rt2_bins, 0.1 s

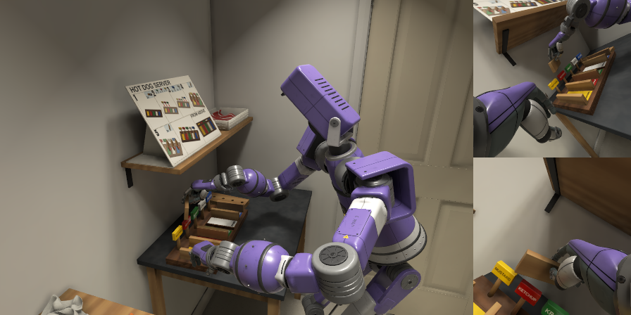R 600 -216 188, 46 -7 -89, 86 -22 46, 0, tips 17 58 115, 23 83 126, 5 41 64, -10 38 58. L 552 100 127, 16 -31 -94, -46 82 -35, 28, tips 14 -25 125, 21 -68 125, 4 -68 125, -13 -69 122. Base. Camera 523 907 792, -9 -94 -34, -99 11 -2

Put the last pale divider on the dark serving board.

0 122 127 128 128 129 137 254 128 128 128 128 128 128 128 128 128 128 128 128 128 128 128 128 128 128 180 128 128 128 128 128 128 128 128 128 128 128 128 128 128 128
